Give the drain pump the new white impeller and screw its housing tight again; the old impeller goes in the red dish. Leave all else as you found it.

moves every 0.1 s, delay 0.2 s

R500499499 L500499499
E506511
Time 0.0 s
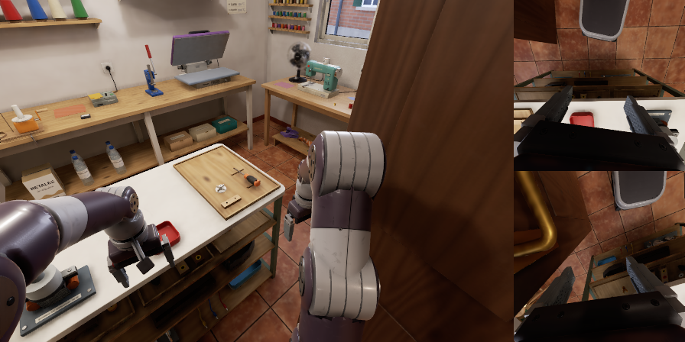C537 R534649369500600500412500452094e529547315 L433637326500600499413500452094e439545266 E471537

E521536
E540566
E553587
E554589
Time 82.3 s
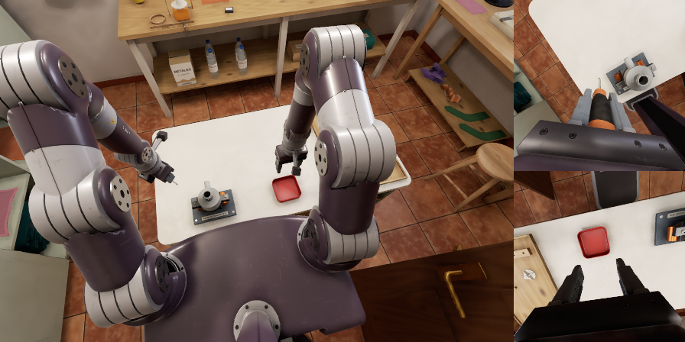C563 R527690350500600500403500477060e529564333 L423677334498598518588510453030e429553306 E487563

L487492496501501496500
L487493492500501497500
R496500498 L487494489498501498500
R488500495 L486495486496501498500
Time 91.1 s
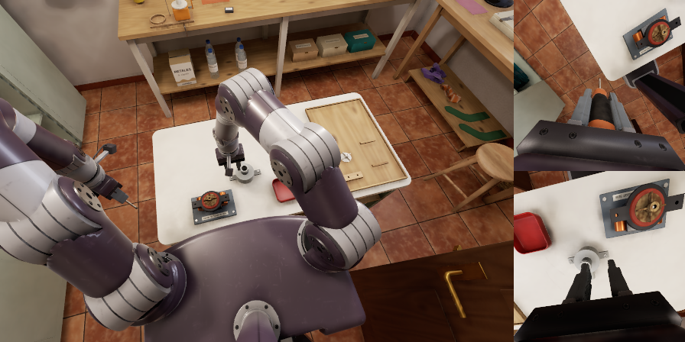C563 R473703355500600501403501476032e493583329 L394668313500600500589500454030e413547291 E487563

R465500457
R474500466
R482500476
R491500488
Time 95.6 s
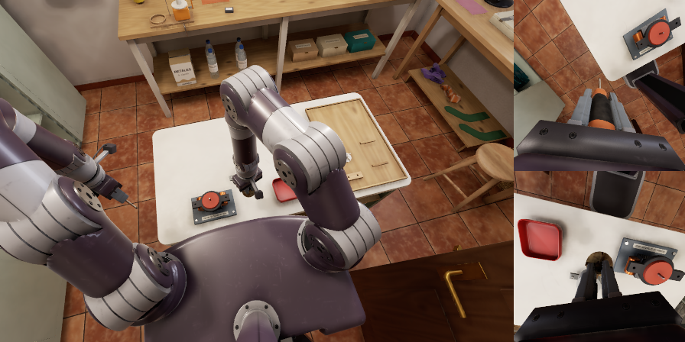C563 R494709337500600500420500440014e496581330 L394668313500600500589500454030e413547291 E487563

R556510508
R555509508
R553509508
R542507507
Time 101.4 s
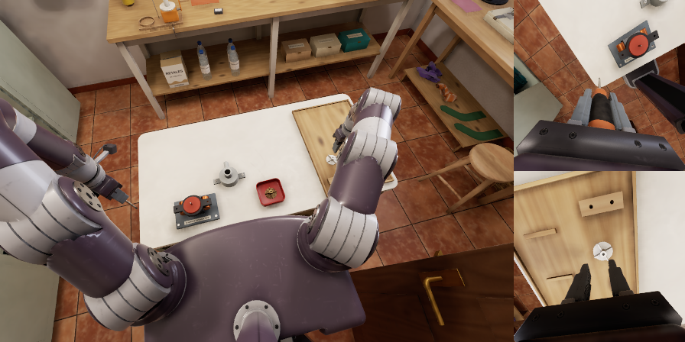C563 R587720387499600500403499477034e565608344 L392667312498600499588501453030e407547289 E486563

hold
hold
hold
hold
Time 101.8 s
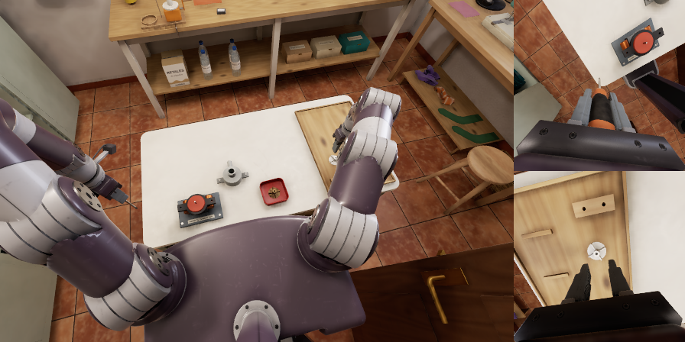C563 R591718388501600500403501477034e573608346 L395669313500600500589500454030e415547291 E487563

hold
hold
R497509498500501500497
R499522498
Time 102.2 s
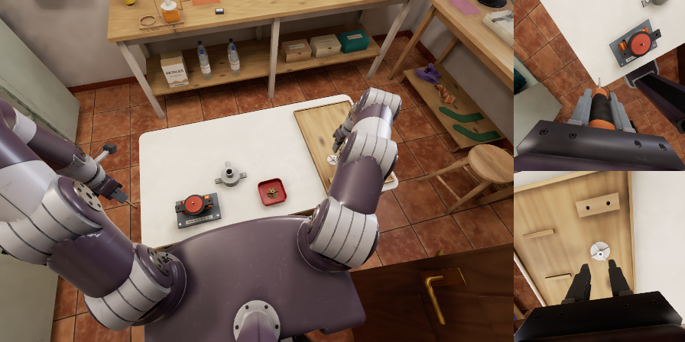C563 R590719387500600500403500477034e570608345 L394668312499600499589500453030e412547291 E487563

R499535498501501500500
R499539498501502499500
R499531498
R499518498501501500469
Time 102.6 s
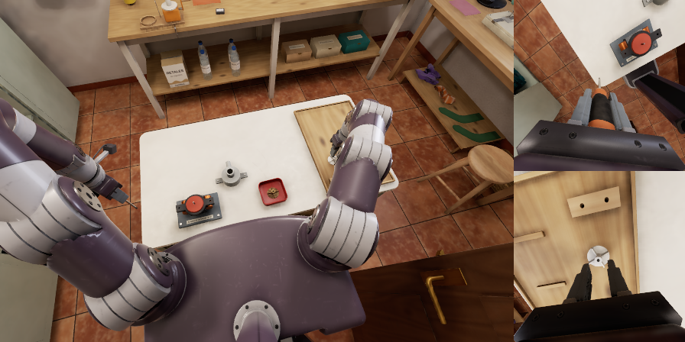C563 R589730387500600500402500478031e570618345 L394668313500600500589500454030e412547291 E487563

R499506499501500500500
hold
hold
R500501498
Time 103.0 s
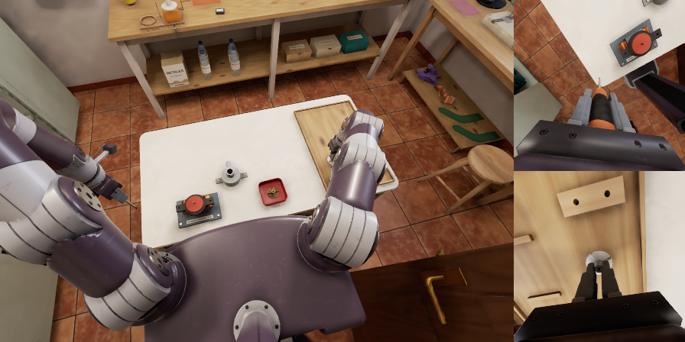C563 R590736387500600500402500479014e570627344 L394668313500600500589500454030e413547291 E487563

R500493498
R499481498
R498462499
R496449497
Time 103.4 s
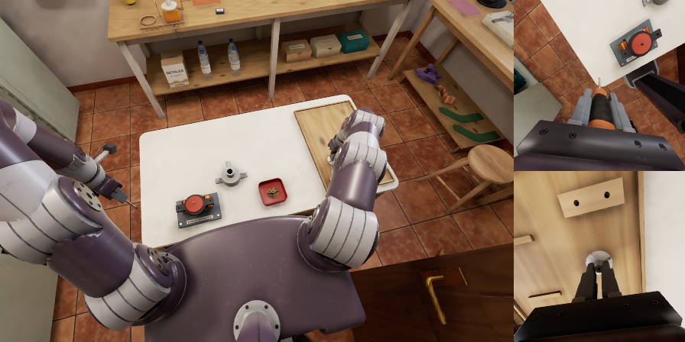C563 R589734387500600500402500479014e569626344 L394668313500600499589500453030e412547291 E487563

R488447494
R477452491
R463465488
R452478485
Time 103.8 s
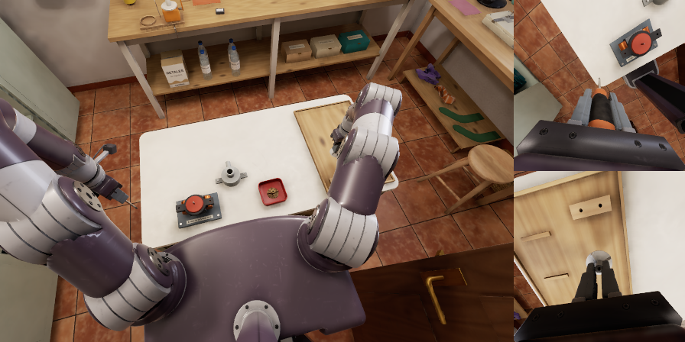C563 R586715386501600501402501479014e569605346 L394668313500600499589500454030e412547291 E487563

R447489482
R444495481499499500500
R444498482
R443499482
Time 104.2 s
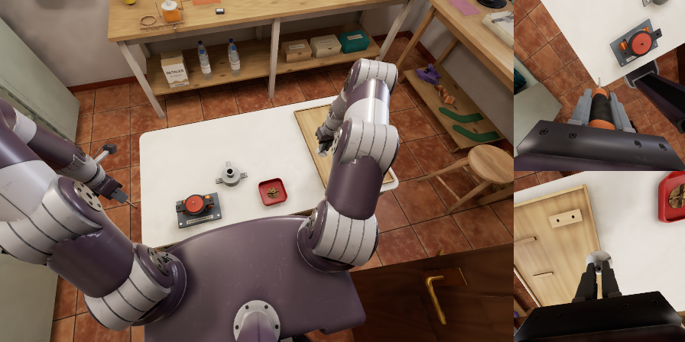C563 R566707380501600501402501479014e558589346 L394668313500600499589500454030e413547291 E487563

R443499482
R444499481
R445499482500499501500
R445499483
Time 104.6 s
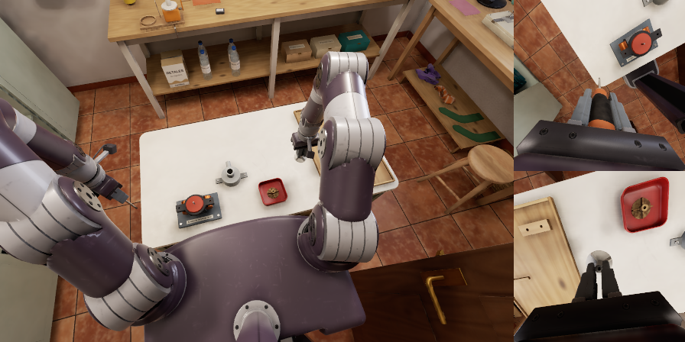C563 R542706373502600500402502479014e542584346 L394668313500600500589500454030e413547291 E487563

R444500482
R445499482
R445499482
R445499482
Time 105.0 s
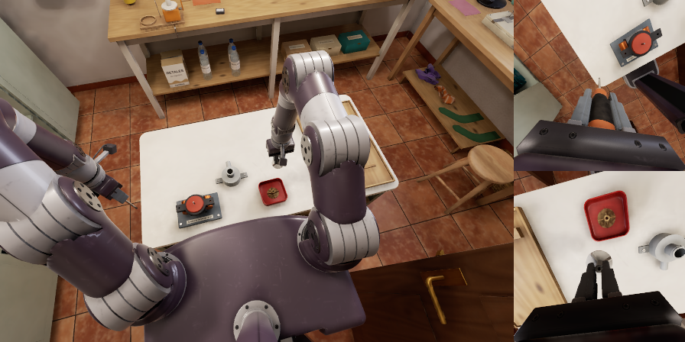C563 R518706366501600501403502478014e524583344 L394668313500600500589500454030e413547291 E487563

R445500482
R445500483
R444499483500499501500
R444499482
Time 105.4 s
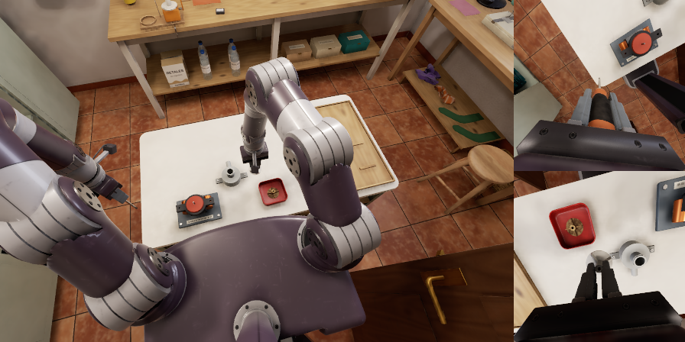C563 R494706359501600500403501478014e507583338 L394668313500600500589500454030e413547291 E487563

R445499483
R445499483
R445499483
R448499484
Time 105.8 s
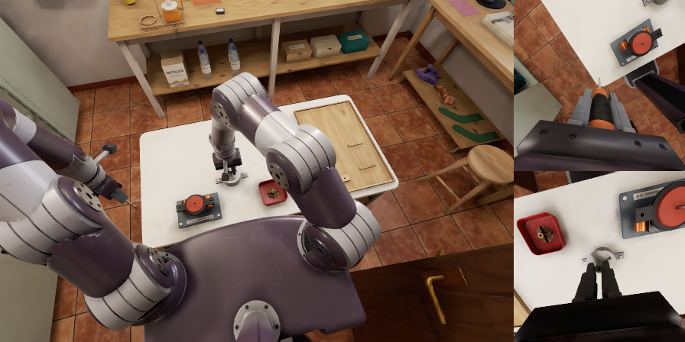C563 R470706353501600501403501477014e492585330 L394668313500600500589500454030e413547291 E487563

R459499487
R473499491
R487499495
hold
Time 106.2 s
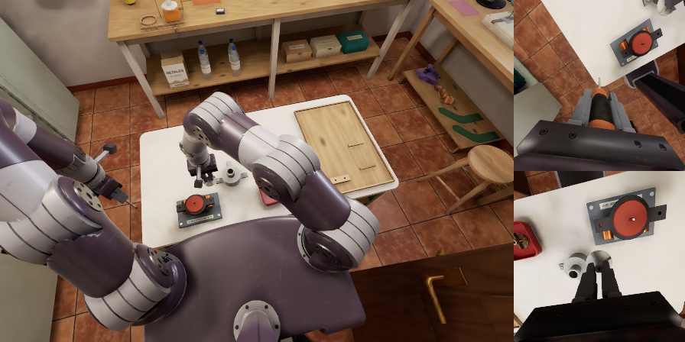C563 R451706347501600500403501477014e481590322 L395668313500600500589500454030e414547291 E487563

hold
R501499500500499500500
hold
hold
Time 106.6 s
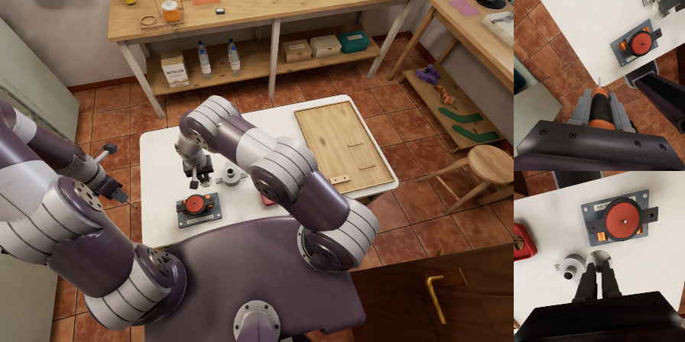C563 R448706346500600500403500477014e479591321 L395668313500600500589500453030e413547291 E487563

hold
hold
R503499499
R503499500
hold
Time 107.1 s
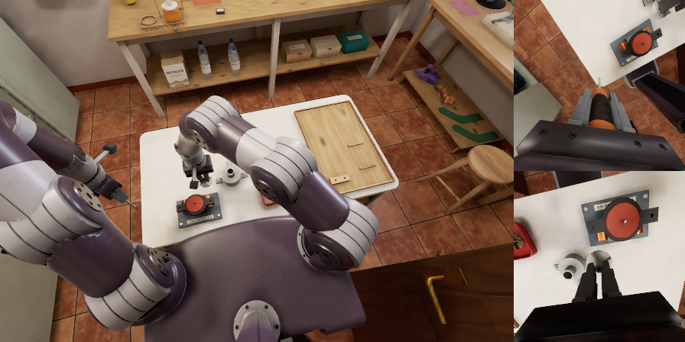C563 R448706346501600500403501476014e479591321 L395668313500600500589500454030e414547291 E487563

R502499499
hold
hold
B497502500
B489510500
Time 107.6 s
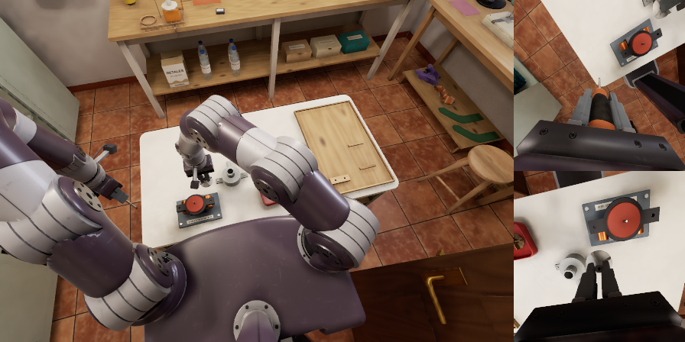C563 R449706346501600500403501476014e479591321 L395668313500600500589500454030e413547291 E487563

B478521500
B469530500
B466533500
B470529500
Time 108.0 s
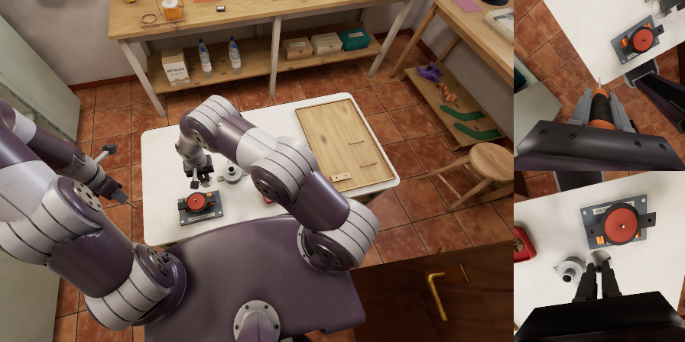C563 R448706345500600499403500476014e477590317 L394668311499600499589500453030e411547287 E487563

B479520500
hold
hold
hold
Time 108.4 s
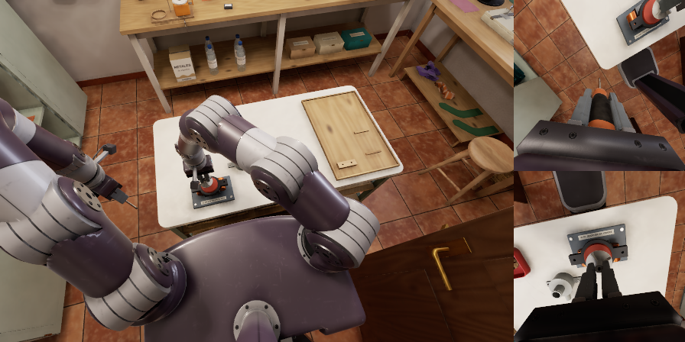C563 R450706348501600501403502476014e482591325 L396668314500600501589500454030e416547295 E487563

hold
hold
hold
hold
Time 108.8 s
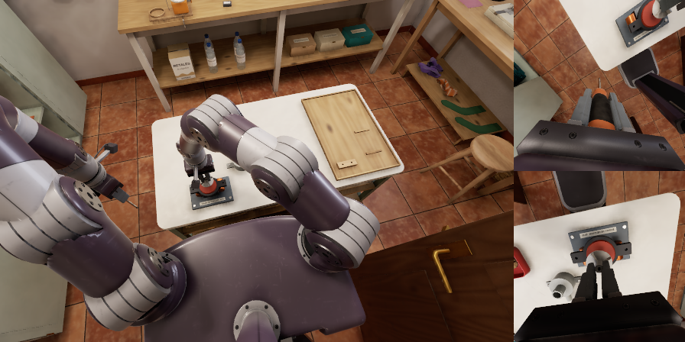C563 R448706346500600499403500476014e478591319 L394668312499600499588500453030e412547289 E487563

hold
hold
hold
R502503500
